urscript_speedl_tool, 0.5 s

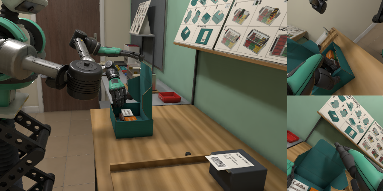R -86 196 1051, 43 90 10, 87 -44 21, 28, tips 57 103 74, 27 140 101, 4 153 102, -18 144 98, -40 121 87. L -123 392 1162, 19 96 -20, -19 24 95, 4, tips 15 -35 124, 22 -54 125, 3 -55 125, -13 -55 122, -27 -51 109. Base. Camera 459, 1 28 96, 100 -3 0

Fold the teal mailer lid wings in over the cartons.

speedl(in_tool([-0.008, 0.152, 0.083, 0.00, 0.00, 0.00]), a=5) # right
rq_move(180) # right
set_thumb([0.000, -0.001, 0.000]) # right
set_index([0.000, 0.000, 0.000]) # right
set_middle([0.000, 0.000, 0.000]) # right
set_ring([0.000, 0.000, 0.000]) # right
set_little([0.000, 0.000, 0.000]) # right
speedl(in_tool([0.000, 0.000, 0.000, 0.00, 0.00, 0.00]), a=5) # left
rq_move(255) # left
set_thumb([0.000, 0.000, 0.000]) # left
set_index([0.000, 0.000, 0.000]) # left
set_middle([0.000, 0.000, 0.000]) # left
set_ring([0.000, 0.000, 0.000]) # left
set_little([0.000, 0.000, 0.000]) # left
set_base([0.000, 0.000, 0.000])
